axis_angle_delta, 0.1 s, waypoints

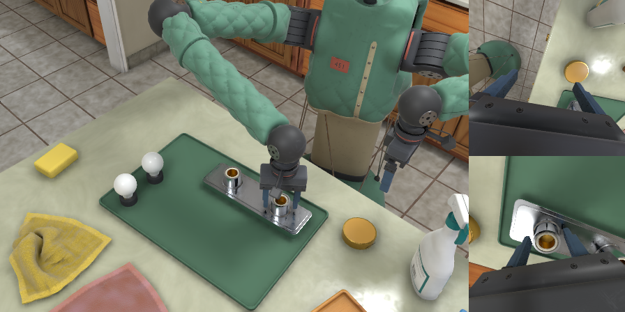R 779 -38 57, 0 0 -100, 33 -95 0, 64. L 657 209 154, 0 0 -100, 97 -25 0, 110. Camera 1535 154 1004, -65 -27 -71, -39 92 0

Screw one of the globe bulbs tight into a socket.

right position: 0.4 -0.9 4.0; rotation: 0.89 -0.30 -0.34 0.3; gripper: 6.7
left position: 0.1 0.1 0.0; rotation: 0.79 -0.61 0.03 0.6
